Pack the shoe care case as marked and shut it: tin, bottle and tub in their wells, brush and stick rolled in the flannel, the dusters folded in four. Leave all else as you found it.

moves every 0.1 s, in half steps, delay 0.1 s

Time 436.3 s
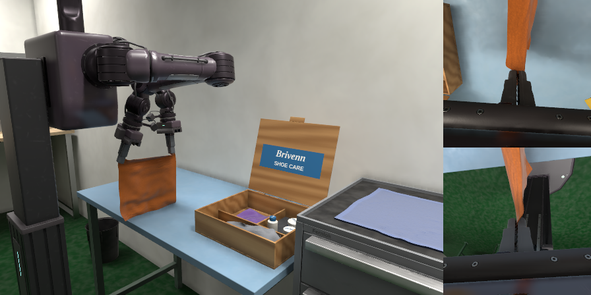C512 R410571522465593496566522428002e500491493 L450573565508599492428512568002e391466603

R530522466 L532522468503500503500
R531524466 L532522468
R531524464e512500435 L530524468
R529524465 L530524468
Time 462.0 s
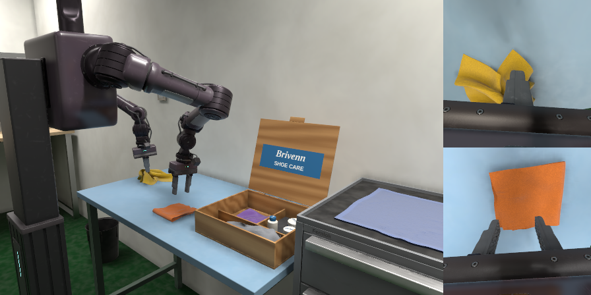C512 R458610553488599498426489434052e495515492 L406611633508599507407510464000e342495620

R488494486499530492500
R486496486500530494504
R485496484500532494500e499500503
R485494484499530492504e499494509
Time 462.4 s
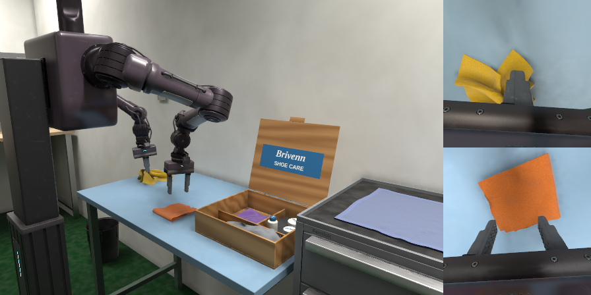C512 R455609551494600500410494456061e495516491 L406611633508599507407510464000e342495620

R486496486499526492500e499496509
R486498486500524494500e498494512
R491498489500518496500e500490511
R494498491501512497500e500490511
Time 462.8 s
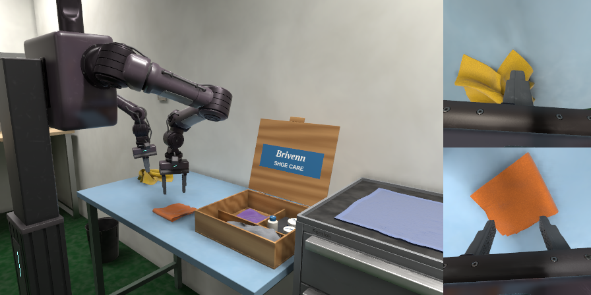C512 R452608548499600500404499473065e495515492 L406611633508599507407510464000e342495620

hold
R498500496500502500500
hold
hold
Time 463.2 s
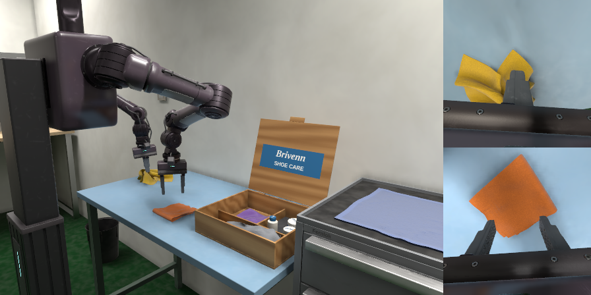C512 R451608547500600500402500479065e495514493 L406611633508599507407510464000e342495620

hold
hold
R498506496
R500516496500504500500
R500530496500506500500
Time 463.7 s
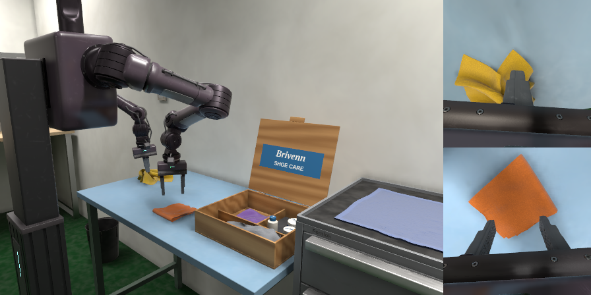C512 R451609547500600500402500479065e495514493 L406611633508599507407510464000e342495620

R500538496500508500500
R502542495500510500500
R502542495500510500500
R501540497500508500500
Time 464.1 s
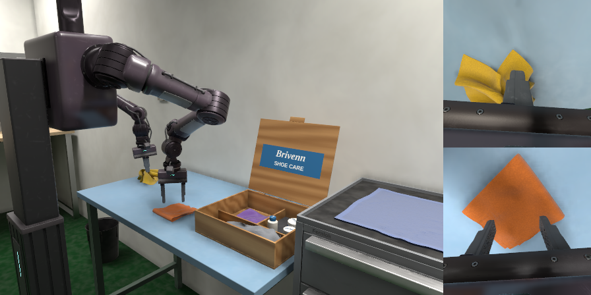C512 R452619547500600500401500487065e493519493 L406611633508599507407510464000e342495620

R500538496500508500500
R500530496500506500500
R501518497502504499500
R501508497
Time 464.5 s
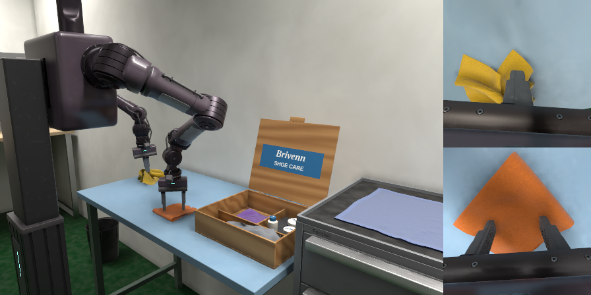C512 R452626547500600500400500491065e491523493 L406611633508599507407510464000e342495620

hold
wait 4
R500498500
hold
hold
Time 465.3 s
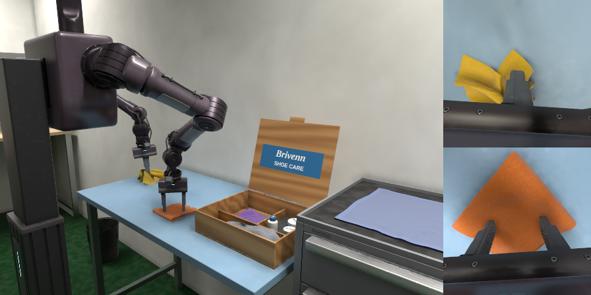C512 R452626547500600500400500492065e491523493 L406611633508599507407510464000e342495620

hold
R501500497
R501502497
R498504496
R498504496
R498504496500496500500
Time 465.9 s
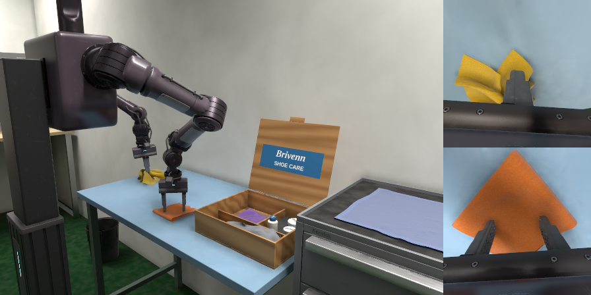C512 R452627547500600500400500492065e491523493 L406611633508599507407510464000e342495620

R497506493500490500500
R494504491500482500500
R491504489498474501500
R488504486498468501500
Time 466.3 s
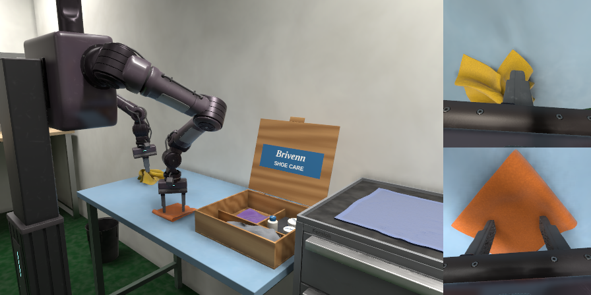C512 R452627546500600500401500484065e491523493 L406611633508599508407510464000e342495620

R485504484500466500500
R485504484500464500500
R485504484498462501500
R487504484498462501500
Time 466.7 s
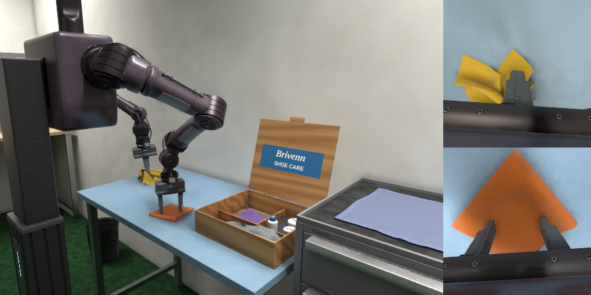C512 R448627544500600500410500457065e491522495 L406611633508599507407510464000e342495620

R487504484500464500500
R487502484500464500500
R487504484498462501500
R488504486500462500500
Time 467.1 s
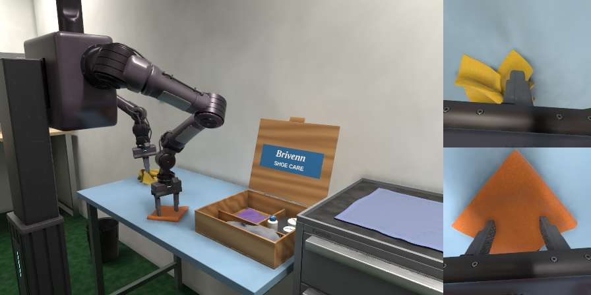C512 R446627542500600500425500434065e491520496 L406611633508599507407510464000e342495620

R485504484500462500500
R485504484498462501500
R487502484498464501500
R487504484500464500500
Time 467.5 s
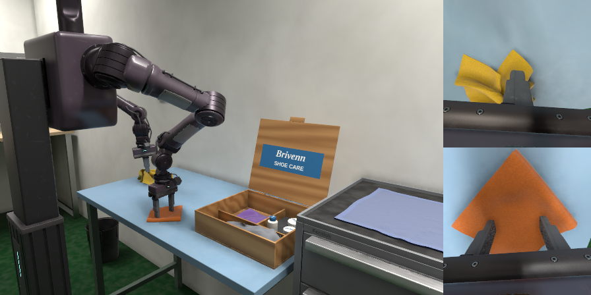C512 R443627540500600500444500417065e491520497 L406611633508599507407510464000e342495620

R488504486500462500500
R488502486500462500500
R487504484500464500500
R485504484498464501500
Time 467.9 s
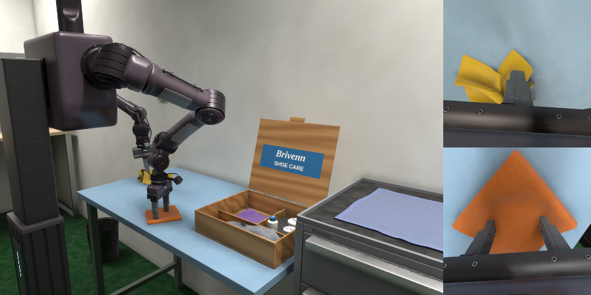C512 R440627537500600500471501404065e491518499 L406611633508599507407510464000e342495620

R487504484498462501500
R488504486500462500500
R488504486500462500500
R487504484500462500500
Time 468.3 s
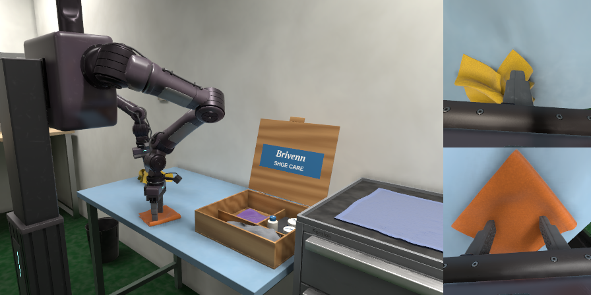C512 R437627535500600500495500400065e491517501 L406611633508599507407510464000e342495620

R487504484500464500500
R487502484498464501500
R487504484498462501500
R488504486500462500500
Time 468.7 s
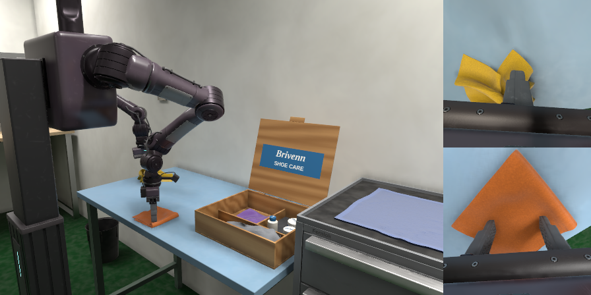C512 R435627533500600500523500403065e490516503 L406611633508599507407510464000e342495620

R488502486500464500500
R488504486499464498500
R488504486500462500500
R487504484500462500500
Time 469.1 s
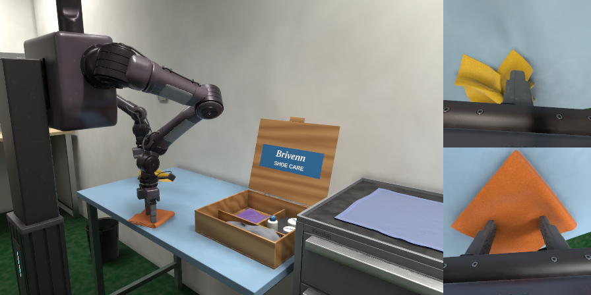C512 R431627530500600500552500415065e488514507 L406611633508599507407510464000e342495620

R487504484500464500500
R487504484500462500500
R488504486500462500500
R488504486500466500500
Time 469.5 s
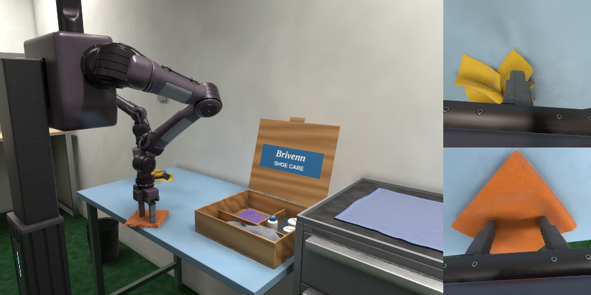C512 R428627528500600501574501432065e487513510 L406611633508599507407510464000e342495620

R488502487498470501500
R491504489500474500500
R494504491500480500500
R495502493500488500500
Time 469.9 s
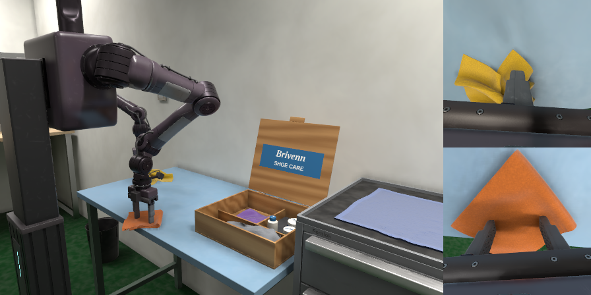C512 R426627526500600500586501450065e485512512 L406611633508599507407510464000e342495620

hold
hold
hold
hold
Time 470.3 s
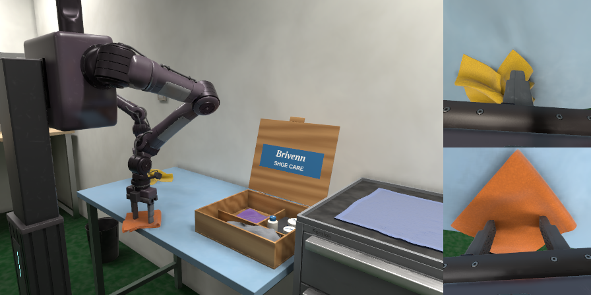C512 R426627525500600500588500453065e485512512 L406611633508599507407510464000e342495620

R500486496500504500503e507504486
R500472494499510498500e515510474
R499458492499516498500
R501448491500522500500
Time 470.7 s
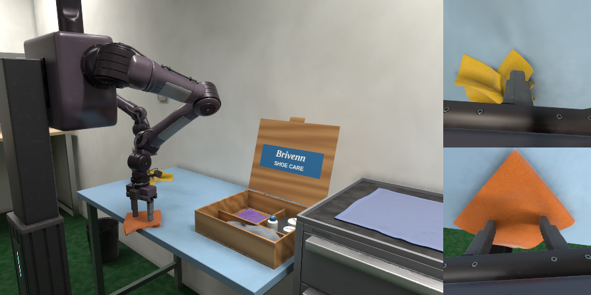C512 R426623525500600500585500448065e487513509 L406611633508599507407510464000e342495620

R501456487505526502500
R499472481509530505500
R498484475509532507500
R501488470512530508500
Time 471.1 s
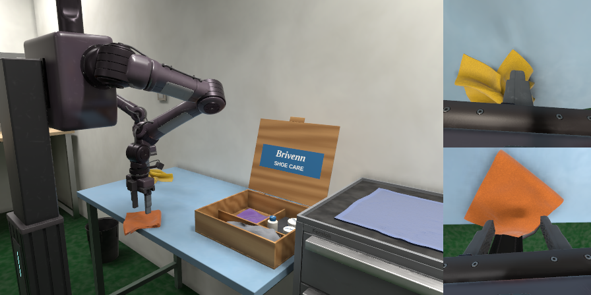C512 R426615522498600504572505431068e493511501 L406611633508599507407510464000e342495620

R500490468513530510500e532506420
R500492463513530510500e528514400
R499494461514530507500e523516387
R499494461514530507503e515510382
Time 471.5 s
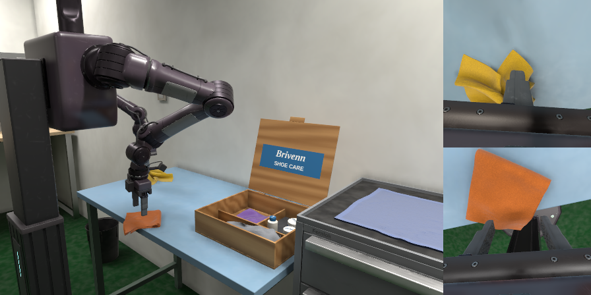C512 R426613515493599515554516417068e499514480 L406611633508599507407510464000e342495620

R498496462512530508500e508504380
R496498465513530510500e498498384
R494498468513530510500e490496396
R491500473513528512500e483498410
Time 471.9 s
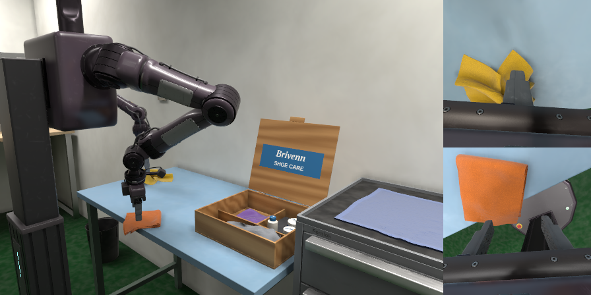C512 R426612507491596525531527409071e499514455 L406611633508599507407510464000e342496620

R488506475517526515500e479500422
R488512475518524517500e475504433
R487520473518524517500e475510443
R484526472518524517504e473516455
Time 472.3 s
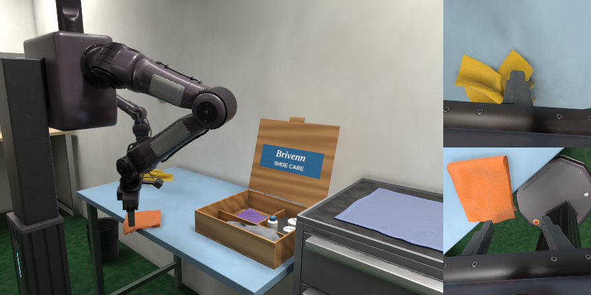C512 R423614501487592538509539408071e494515440 L406611633508599508407510464000e342496620

R485530474518524518500e475518465
R487530479518524518505e476520473
R489528483518524517500e476522477
R491524489517524515500e475524482
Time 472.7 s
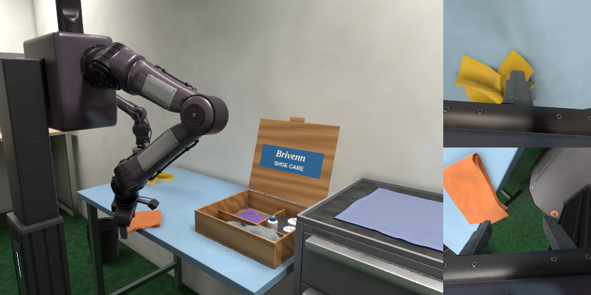C512 R421620496483584552486550415076e488520433 L406611633508599508407510464000e342495620

R494522496518520501500e469538489
R494518502519518488500e458554493
R491516506518518480500e448564493
R491514510519518477503e439566494
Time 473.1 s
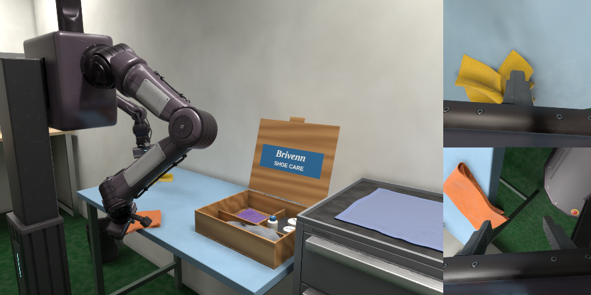C512 R420625495491576564475560424076e482527431 L407611633508599508407510464000e343495620

R491514515518518475500e434566503
R490512519518516475504e430564509
R492510523517514478500e431552504
R494508522514514481500e435540498
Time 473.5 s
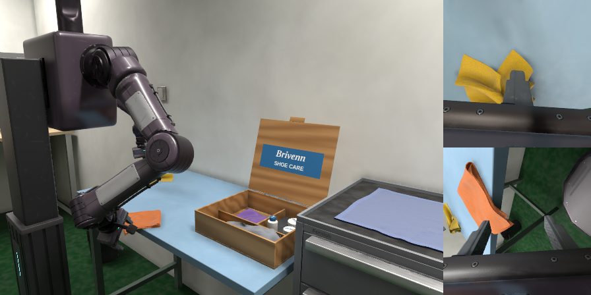C512 R417628499515565575479576438080e464544431 L406611633508599508407510464000e343495620

R495506515510512487500e447526498
R496504510507508491500e464516497
hold
hold
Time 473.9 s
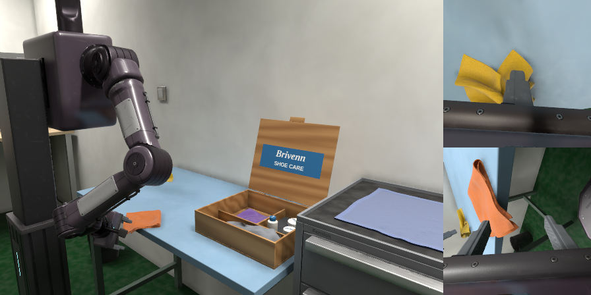C512 R417629502526558577482582445080e456548431 L406611633508599508407510464000e343495620

hold
hold
R500500504
R501502513500500500503e497500497
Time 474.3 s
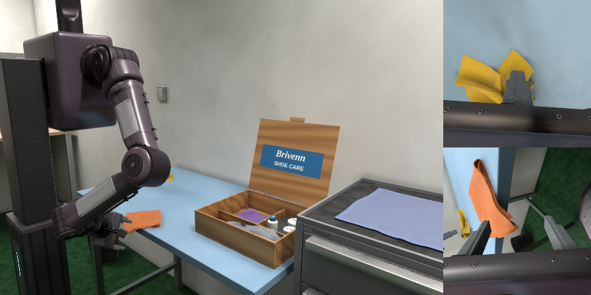C512 R417629503526558577482582445080e455548431 L406611633508599508407510464000e343496620

R503502518
R505502522
R507502527
R507502527502500499504
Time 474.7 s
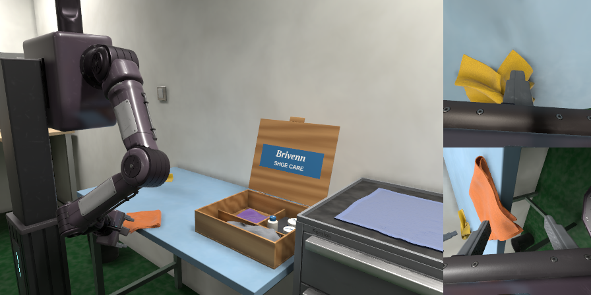C512 R418630508526558577482582445083e455549432 L406611633508599508407510464000e343496620

R507502527
R509500527
R509500529
R509500529
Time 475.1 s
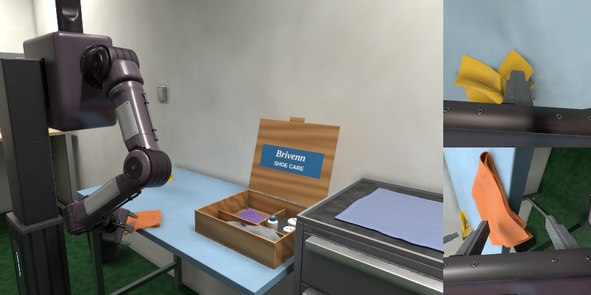C512 R420630515527557578482582446084e456550434 L406611633508599508407510464000e343496620

R509500529501500502503
R509498527501498502480
R505488517
R503480507500500500460
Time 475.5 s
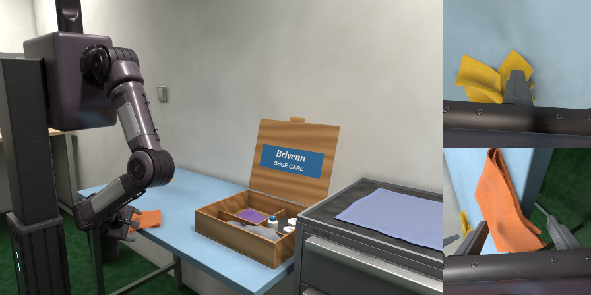C512 R422630521526557578482582446087e457551436 L406611633508599507407510464000e343496620

R498480496500502500460
R495482489500500500464
R495486487
R498490490
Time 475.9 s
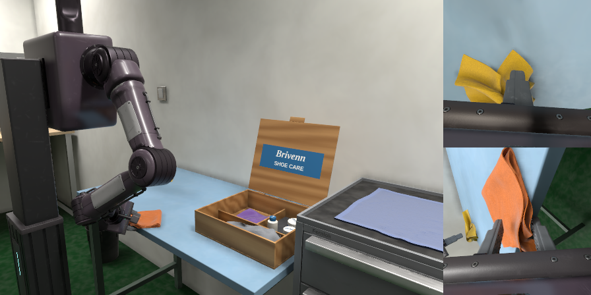C512 R421626520526558578482582445035e458549435 L406611633508599508407510464000e343496620

R498494494
hold
hold
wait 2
R500498494500502500466
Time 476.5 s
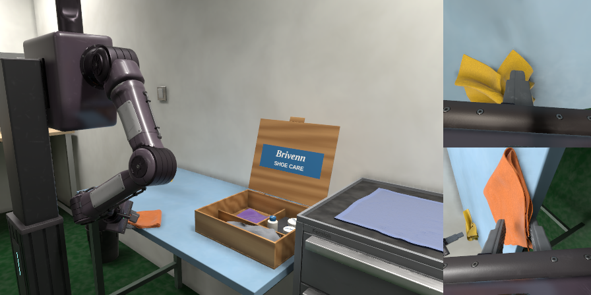C512 R421625519526557578482582446034e458549434 L406611633508599508407510464000e343496620

R498496490
R497502488
R497508488
R497510493
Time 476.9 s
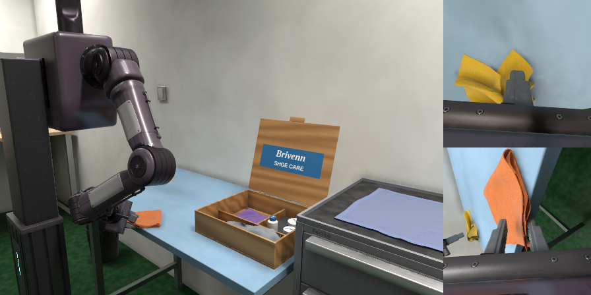C512 R421625517526557578481582446015e458549433 L406611633508599508407510464000e343496620

R498508494
hold
hold
hold
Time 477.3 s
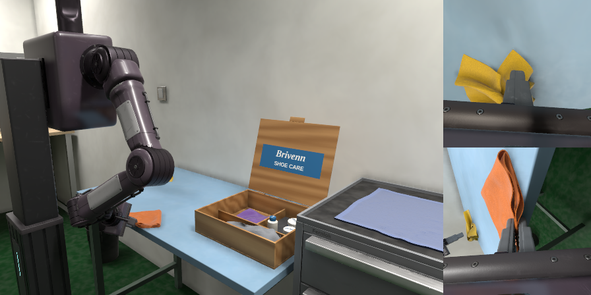C512 R420626517527556578482583447005e457549433 L406611633508599508407510464000e343496620

hold
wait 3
R499490498494500500500e512496504
R500474500488500503500
R505458507485498506500
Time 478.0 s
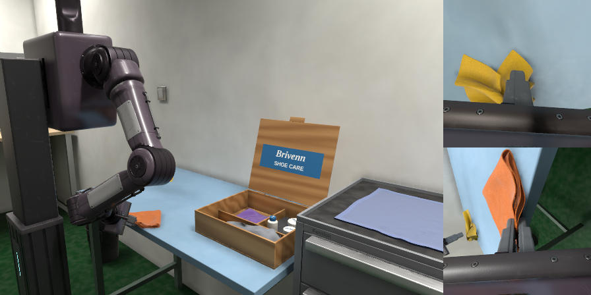C512 R420624517526559577482581444005e458549434 L406611633508599508407510464000e343496620

R508444514485498506500
R515436522484496504500
R521434526483496505500
R525438531483496505500
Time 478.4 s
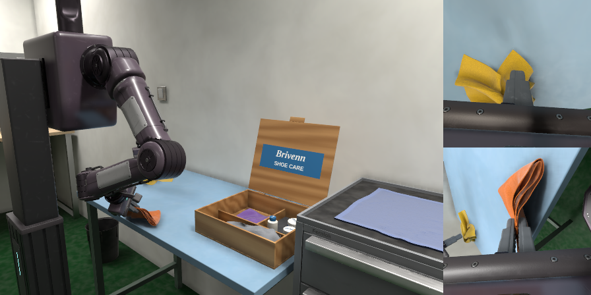C512 R423612521522569569480572434005e465544432 L406611633508599508407510464000e343496620

R529442534484494504500
R533444534484492504500e545474516
R537444533486492503500
R535452529489492505500
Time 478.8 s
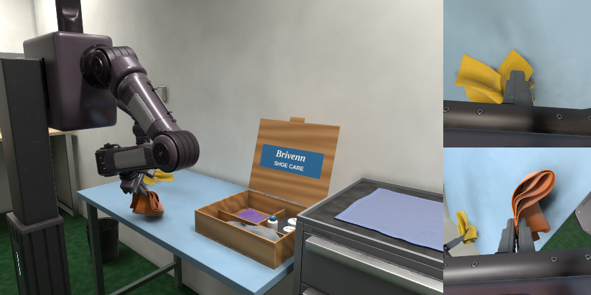C512 R430599529516578561481563425005e473539434 L406611633508599508407510464000e343496620

R533458523491492504500
R531464518493494503500
R528472510494494500500
R522478506494494500500
